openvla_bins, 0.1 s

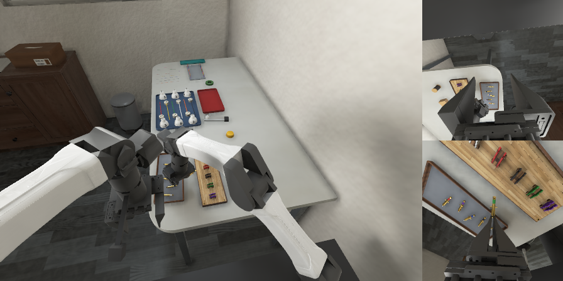R -95 140 786, -15 67 73, 68 60 -42, 4. L -168 213 484, -1 68 73, -98 13 -13, 75. Camera 728, 0 -70 -71

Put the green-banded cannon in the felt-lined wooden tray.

119 132 134 131 112 116 0 128 128 128 128 128 128 255
